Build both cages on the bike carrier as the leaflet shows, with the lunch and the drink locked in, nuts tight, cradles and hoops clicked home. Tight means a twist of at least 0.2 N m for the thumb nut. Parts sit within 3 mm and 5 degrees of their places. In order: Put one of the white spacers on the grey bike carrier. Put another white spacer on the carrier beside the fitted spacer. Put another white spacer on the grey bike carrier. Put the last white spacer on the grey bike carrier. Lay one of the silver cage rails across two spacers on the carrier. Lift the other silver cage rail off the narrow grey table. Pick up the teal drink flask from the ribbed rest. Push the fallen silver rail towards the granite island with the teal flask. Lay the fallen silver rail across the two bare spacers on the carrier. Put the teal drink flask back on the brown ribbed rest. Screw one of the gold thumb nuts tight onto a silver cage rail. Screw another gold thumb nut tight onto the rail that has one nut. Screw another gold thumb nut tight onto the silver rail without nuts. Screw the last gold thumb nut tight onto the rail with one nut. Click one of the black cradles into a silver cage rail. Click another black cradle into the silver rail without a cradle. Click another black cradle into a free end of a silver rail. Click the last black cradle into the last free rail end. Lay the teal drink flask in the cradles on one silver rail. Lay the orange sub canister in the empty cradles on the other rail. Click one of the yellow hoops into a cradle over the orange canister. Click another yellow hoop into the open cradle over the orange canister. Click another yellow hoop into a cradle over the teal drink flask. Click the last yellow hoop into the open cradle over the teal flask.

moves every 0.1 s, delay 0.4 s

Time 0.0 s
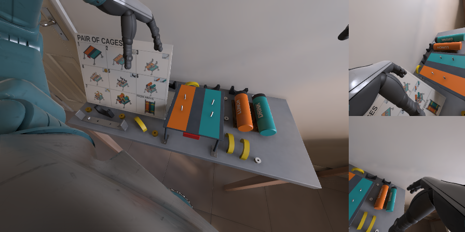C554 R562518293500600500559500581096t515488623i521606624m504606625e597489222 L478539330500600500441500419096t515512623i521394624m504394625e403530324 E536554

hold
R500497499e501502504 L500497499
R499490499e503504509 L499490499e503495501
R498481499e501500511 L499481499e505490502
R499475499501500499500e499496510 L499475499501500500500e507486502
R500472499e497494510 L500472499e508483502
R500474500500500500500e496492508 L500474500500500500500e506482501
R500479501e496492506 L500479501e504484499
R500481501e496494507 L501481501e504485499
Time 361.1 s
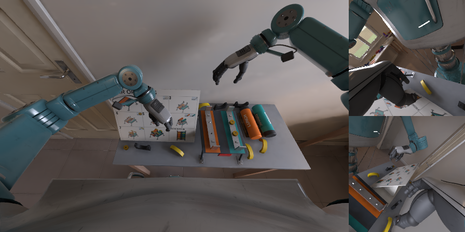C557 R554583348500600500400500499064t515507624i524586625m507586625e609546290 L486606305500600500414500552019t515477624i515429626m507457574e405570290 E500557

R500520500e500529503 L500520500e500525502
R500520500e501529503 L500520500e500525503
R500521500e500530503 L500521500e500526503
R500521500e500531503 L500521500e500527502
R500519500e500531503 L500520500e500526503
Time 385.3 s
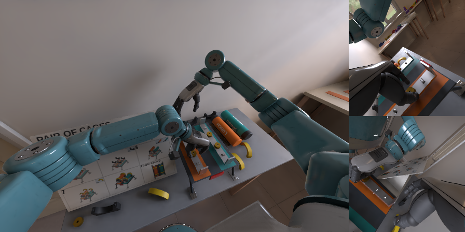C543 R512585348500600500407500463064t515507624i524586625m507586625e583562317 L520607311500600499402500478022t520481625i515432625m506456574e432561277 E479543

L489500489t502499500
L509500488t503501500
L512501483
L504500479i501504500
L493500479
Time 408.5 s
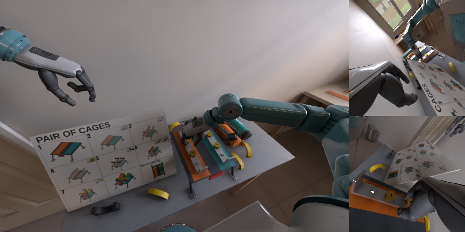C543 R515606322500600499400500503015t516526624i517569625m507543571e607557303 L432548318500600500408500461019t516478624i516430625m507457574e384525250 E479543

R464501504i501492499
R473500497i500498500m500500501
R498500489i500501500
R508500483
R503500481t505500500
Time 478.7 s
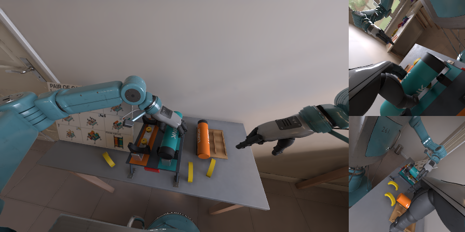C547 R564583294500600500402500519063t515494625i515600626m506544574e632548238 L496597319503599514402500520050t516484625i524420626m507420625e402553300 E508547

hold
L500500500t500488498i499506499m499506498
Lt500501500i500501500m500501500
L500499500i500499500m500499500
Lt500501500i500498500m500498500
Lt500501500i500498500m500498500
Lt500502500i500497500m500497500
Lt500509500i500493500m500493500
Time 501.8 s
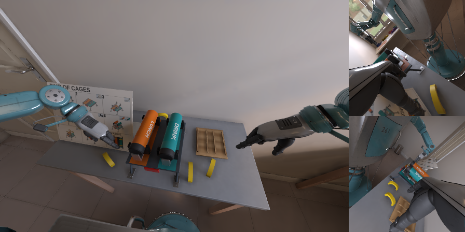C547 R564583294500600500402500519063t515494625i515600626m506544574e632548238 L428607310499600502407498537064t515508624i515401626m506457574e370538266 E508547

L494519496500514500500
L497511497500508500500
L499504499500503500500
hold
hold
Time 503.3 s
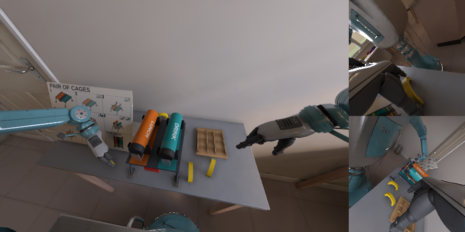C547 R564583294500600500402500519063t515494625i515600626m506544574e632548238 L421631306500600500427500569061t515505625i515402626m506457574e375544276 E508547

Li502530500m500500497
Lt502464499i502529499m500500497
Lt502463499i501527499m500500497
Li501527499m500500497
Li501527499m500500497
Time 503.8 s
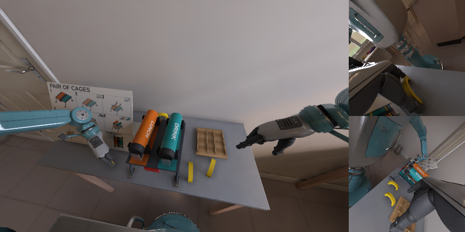C547 R564583294500600500402500519063t515494625i515600626m506544574e632548238 L422631306501600500427500569053t515502626i515410628m506457571e376544276 E508547

L499500500
L501490501500497501500i502527499m500500497
L503477501500495501500e494490491
L508463502501493500500e493486489
L512455502500492500500t502464499i501527499m500499499
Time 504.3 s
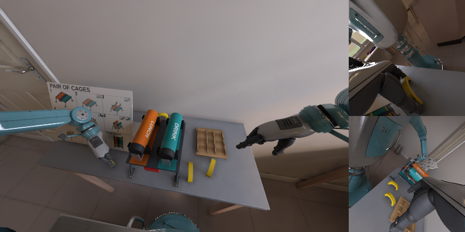C547 R564583294500600500402500519063t515494625i515600626m506544574e632548238 L421631306501600500427501569053t515502626i515410628m506456566e375544276 E508547

L515452502500492500500
L518452503500491500500
L522453503500490499500
L525455503499490499500
L529458502499489500500
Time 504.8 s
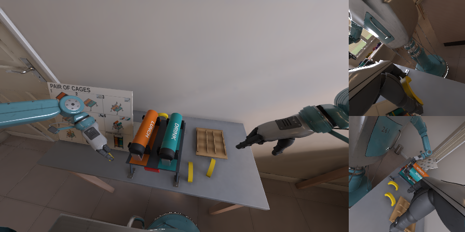C547 R564583294500600500402500519063t515494625i515600626m506544574e632548238 L426612307500600500419499559054t515502625i516411628m506456563e372539270 E508547

L534462501500488500500e504488507
L541471499500486499500t503462499i501526499m500499499e506487510
L546482497500485499500e508487514
L547497494500485499500e511490517
L544509492500486499500
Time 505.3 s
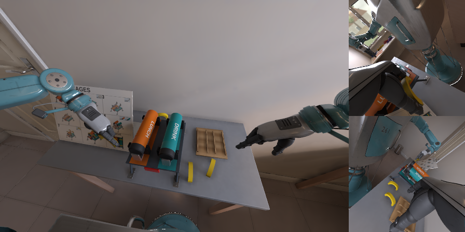C547 R564583294500600500402500519063t515494625i515600626m506544574e632548238 L441589308500600500409499542054t515502625i516411628m506456563e372533271 E508547

L532516492500490499500
L519518494500494499500
L508512497
L502505499
hold
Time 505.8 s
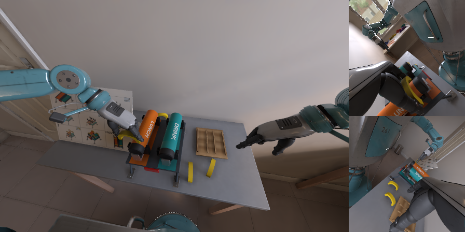C547 R564583294500600500402500519063t515494625i515600626m506544574e632548238 L463587305500600500402500518054t516502625i516411628m506455562e378528279 E508547

hold
hold
hold
L500500501
L500501501
hold
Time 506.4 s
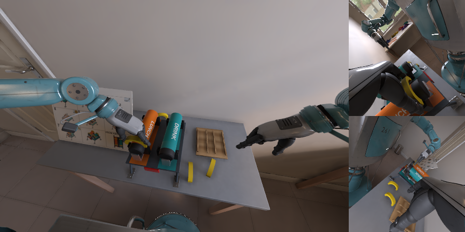C547 R564583294500600500402500519063t515494625i515600626m506544574e632548238 L465590305501600501401501516054t516502625i516411628m506455562e379529280 E508547

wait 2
L500503500500500499500
L499506500501500497500
L499507500t501461499i501525499
L500506500
L501505500
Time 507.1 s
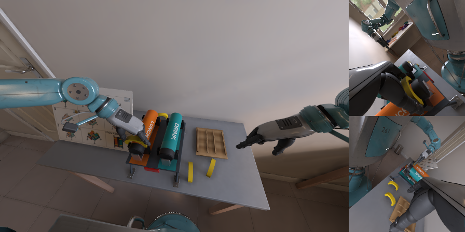C547 R564583294500600500402500519063t515494625i515600626m506544574e632548238 L465591305501600501401501516054t516502625i516411628m506455562e379530280 E508547

L500506500
L499507500
L500509500
L500512500
L499514500t501464500i502528499
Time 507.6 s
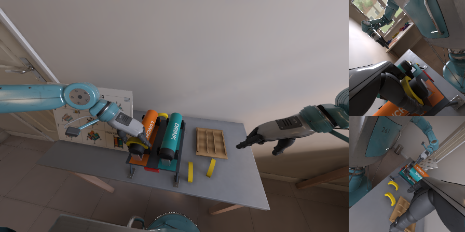C547 R564583294500600500402500519063t515494625i515600626m506544574e632548238 L465594305504600501401503516054t516502625i515411628m506455562e378531280 E508547

L499514501
hold
hold
hold
L498509500
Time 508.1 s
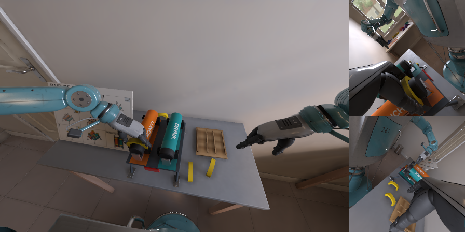C547 R564583294500600500402500519063t515494625i515600626m506544574e632548239 L465595305504600502401503516055t516503625i516412628m506455562e378532281 E508547

L498505500
L499501500
L499498500
L499498500
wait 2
L499499500t500482502i500514501
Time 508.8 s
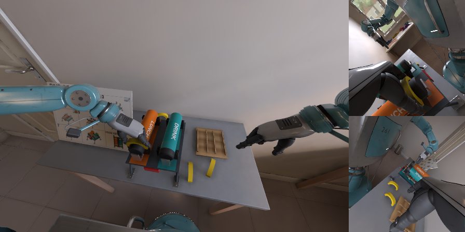C547 R564583294500600500402500519063t515494625i515600626m506544574e632548238 L465594305504600502401503516055t516503625i516412628m506455562e378532280 E508547

L499500500t501500500i500499500
Lt500501500
L500501500t500502500i500499500
L500501500t500502500i500499500e501496501
L500500500t500502500i500498500
L500494500t500502500
L500488500t499500499i499489497m500502512
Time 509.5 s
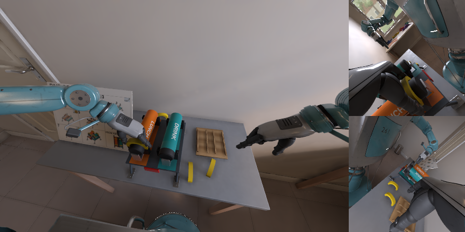C547 R564583294500600500402500519063t515494625i515600626m506544574e632548238 L465595305504600502401503516058t516505625i516410628m506455562e378532280 E508547

L500486500t499489502i500502500m500502511
L500488500t500474503i501518501m500501506
L500493500t500497500i500497499m500500503
L500497500t500491500i500501500m500500499
Lt500500499i499491499m500500498
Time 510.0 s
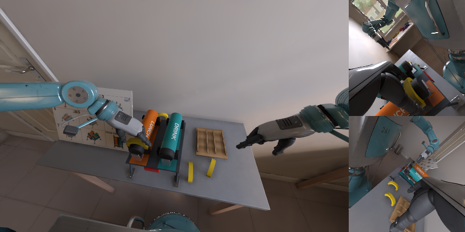C547 R564583294500600500402500519063t515494625i515600626m506544574e632548238 L465590305503600502401503516059t515505625i515405627m506457571e378530279 E508547

Lt500511498i499486497m500500502
R500499500 Lt500514498m500500502
R503492499 Lm500500503
R509486498 Lt500504499
R522488496 Li500497499
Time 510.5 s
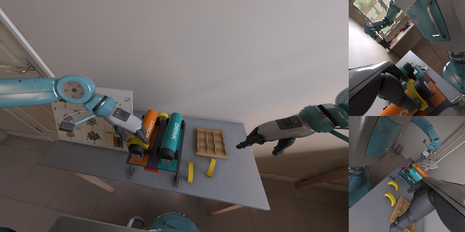C547 R564583294500600500402500519063t515494625i515600626m506544574e632548238 L465588305503600502401503516046t515495626i515412628m506457571e378529279 E508547

R535495494
R540504494
R538509495
R529511497
R519509498
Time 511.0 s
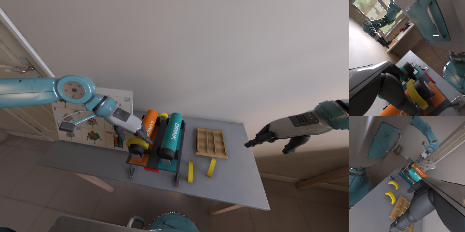C547 R572578292500600500402500519063t515494625i515600626m506544574e633544232 L465589305503600501401503516061t515506624i515403626m506457574e378529279 E508547

R510505500
R503502500
hold
hold
R500499500
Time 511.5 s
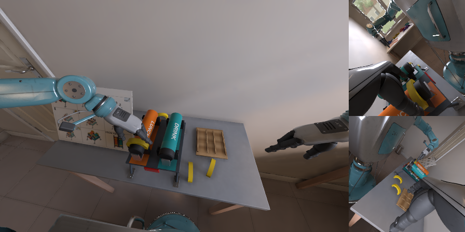C547 R586582291500600500402500519063t515494625i515600626m506544574e634541223 L465589305503600501401503516061t515506624i515404627m506457574e378529279 E508547

R500495500e500496500 L500495500e499506499
R500487500e499492500 L500487500e498510497
R499479499e498489500 L499480499e498506496
R499474499e498488501 L499474499e500501496
R501475500e498487501 L500475500e501497496
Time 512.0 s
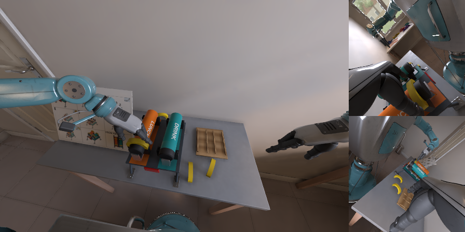C547 R586582291500600500402500519063t515494625i515600626m506544574e634541224 L465588305503600502401503516061t515506624i515404627m506457574e377531279 E508547

R501478501e498487501 L500478501e502493497
R500479500e498487501 L500479500e502492497
R500481500e498488501 L500480500e503494498
R500482501e497491502 L501482501e503496498
R500485501e497492501 L500485501e504497497
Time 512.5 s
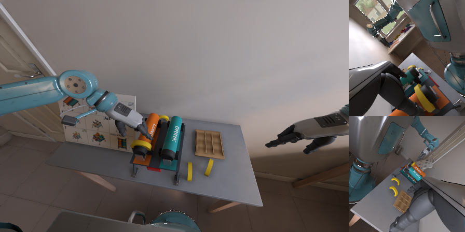C547 R587581295500600500402500519063t515494625i515600626m506544574e634546228 L466587309503600501401503516061t515506624i515404627m506457574e378542281 E508547

R500491501e497495501 L500491501e504503497
Re498501501 Le503507499
hold
R500500500
hold
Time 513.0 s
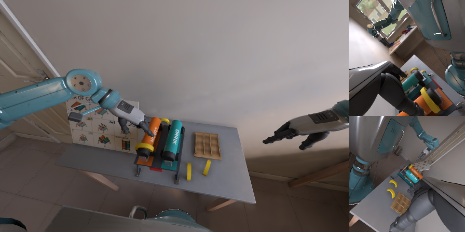C547 R587583299500600500402500519063t515494625i515600626m506544574e633552233 L466589313503600501401503516061t515506624i515404627m506457574e381551283 E508547

hold
L509495495500496500500t500502500i500495498
L521491490501491500500
L535495486501486500500
L545503486502483500500
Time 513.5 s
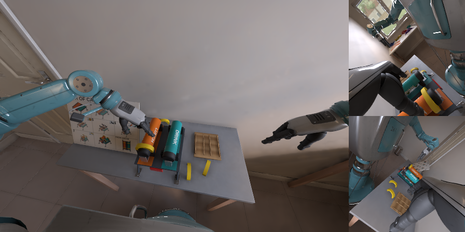C547 R587583299500600500402500519063t515494625i515600626m506544574e633553233 L466589313503600502401503516061t515506624i515404627m506457574e381552283 E508547

L550510488502482500500
L551515492502482500500
L550519495502481500500
L548522497502481500500
L546525500502481501500
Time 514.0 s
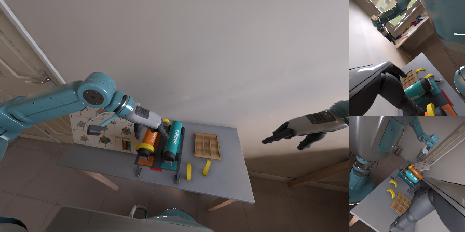C547 R587583299500600500402500519063t515494625i515600626m506544574e633553233 L485589307502600505400502491063t515508624i515403626m506457574e391555293 E508547

L544528502502481501500
L542532503502481501500
L541535503502481501500
L538538503501481502500
L536540502501481502500e547522489
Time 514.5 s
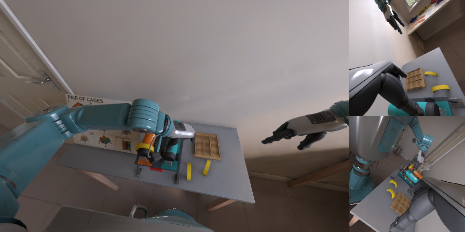C547 R587583299500600500402500519063t515494625i515600626m506544574e633553233 L510601306498600508409502458063t515508624i515403626m506457574e418568304 E508547

L533543500502482502500e544521485
L530546498502482502500e542523481
L526548496501481502500e539523477
L521547495500482501500
L514540495500485501500
